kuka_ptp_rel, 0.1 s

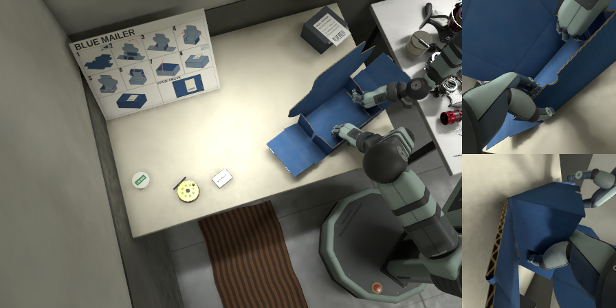R joints 105 31 0 115 -52 32 -146, 488 -213 38, 72 -19 -67, 26 97 0, 0, tips 14 28 105, 18 39 104, 5 39 102, -10 39 100. L joints 109 -12 49 109 53 34 16, 436 -46 59, 5 -1 -100, -98 20 -5, 35, tips 12 -15 105, 18 -63 106, 3 -63 105, -11 -64 102. Torso joints 756. Base. Camera 478 509 1291, 18 -22 -96, -80 -60 -1

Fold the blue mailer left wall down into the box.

R: PTP_REL {A1 -0.01, A2 0.02, A3 -0.01, A4 0.04, A5 -0.06, A6 0.02, A7 -0.09}
R: GRIP(0.1)
R: SET_index({index_x -1.0, index_y -1.7, index_z 0.0})
L: PTP_REL {A1 1.82, A2 0.48, A3 1.26, A4 1.41, A5 0.95, A6 -1.09, A7 0.81}
